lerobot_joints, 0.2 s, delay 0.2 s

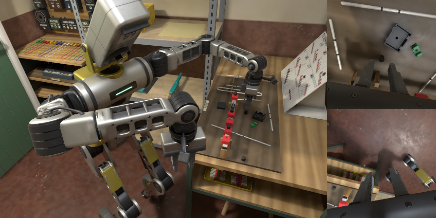R joints 116 19 -102 85 -65 89 96, 455 -50 1011, 0 0 -100, -54 -84 0, 35. L joints 91 89 -91 98 -90 91 36, 364 490 884, 0 0 -100, 45 -89 0, 30. Torso joints 337. Base. Camera 743 -359 1547, -60 52 -61, 68 73 -5
{"right_j1.pos": 116.4, "right_j2.pos": 18.8, "right_j3.pos": -102.3, "right_j4.pos": 85.1, "right_j5.pos": -64.9, "right_j6.pos": 89.2, "right_j7.pos": 95.9, "right_grip.pos": 32, "left_j1.pos": 91.3, "left_j2.pos": 88.5, "left_j3.pos": -90.8, "left_j4.pos": 98.2, "left_j5.pos": -89.8, "left_j6.pos": 90.6, "left_j7.pos": 36.4, "left_grip.pos": 27, "t1.pos": 336.6, "forward.pos": 0.0, "left.pos": 0.0, "turn_left.pos": 0.0}

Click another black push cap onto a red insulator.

{"right_j1.pos": 116.4, "right_j2.pos": 18.8, "right_j3.pos": -102.3, "right_j4.pos": 85.1, "right_j5.pos": -64.9, "right_j6.pos": 89.2, "right_j7.pos": 95.9, "right_grip.pos": 32, "left_j1.pos": 87.5, "left_j2.pos": 88.3, "left_j3.pos": -93.0, "left_j4.pos": 97.9, "left_j5.pos": -90.7, "left_j6.pos": 84.8, "left_j7.pos": 36.4, "left_grip.pos": 27, "t1.pos": 336.6, "forward.pos": 0.0, "left.pos": 0.0, "turn_left.pos": 0.0}
